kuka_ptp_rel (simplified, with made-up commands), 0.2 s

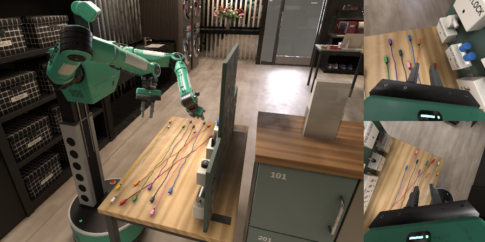R joints 124 32 -127 118 -79 86 -47, 496 -222 1172, 3 -41 -91, -86 -48 19, 28. L joints 82 27 -109 89 54 -95 135, 649 238 967, 24 58 -78, 92 -40 -2, 28. Torso joints 779. Base. Camera 955 -1148 1649, -27 85 -45, 96 29 -1

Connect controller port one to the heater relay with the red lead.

R: PTP_REL {A1 -5.73, A2 3.01, A3 -0.63, A4 0.66, A5 -6.08, A6 2.09, A7 8.51}
L: PTP_REL {A1 -0.93, A2 -1.91, A3 -0.10, A4 -3.91, A5 -0.52, A6 0.92, A7 -0.17}
